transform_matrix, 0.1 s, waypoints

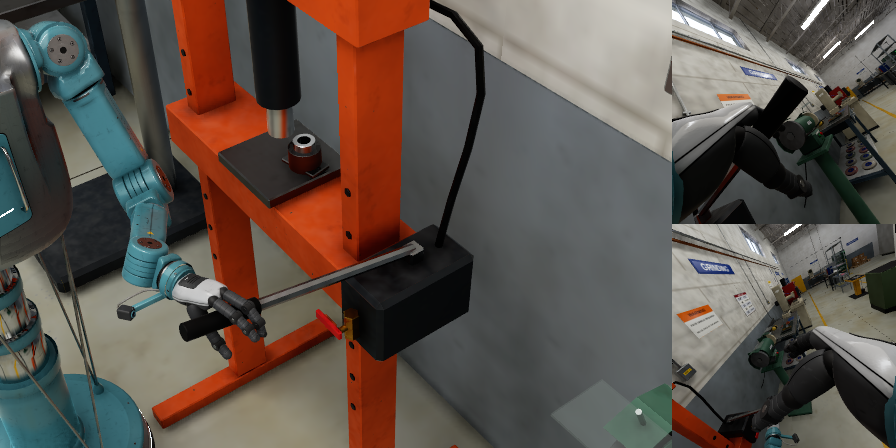R 408 -41 1464, 22 91 -36, 97 -24 1, 96, tips 15 -12 123, 21 106 124, 4 106 125. L 640 236 1045, 75 17 -63, -58 -27 -77, 85, tips 15 3 124, 21 -98 125, 4 -96 125. Camera 1538 -184 2135, -62 42 -66, 58 81 -3
right matrix: 0.078 0.972 0.222 0.408 0.349 -0.236 0.907 -0.041 0.934 0.007 -0.358 1.464; gripper: 0.096; thumb: 0.015 -0.012 0.123; index: 0.021 0.106 0.124; middle: 0.004 0.106 0.125
left matrix: 0.306 -0.580 0.755 0.640 -0.947 -0.271 0.175 0.236 0.103 -0.768 -0.632 1.045; gripper: 0.085; thumb: 0.015 0.003 0.124; index: 0.021 -0.098 0.125; middle: 0.004 -0.096 0.125

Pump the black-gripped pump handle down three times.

right matrix: 0.079 0.972 0.222 0.410 0.350 -0.236 0.907 -0.041 0.934 0.006 -0.358 1.464
left matrix: 0.309 -0.600 0.738 0.640 -0.950 -0.156 0.271 0.239 -0.048 -0.784 -0.618 0.961; gripper: 0.082; thumb: 0.015 0.002 0.124; index: 0.021 -0.092 0.126
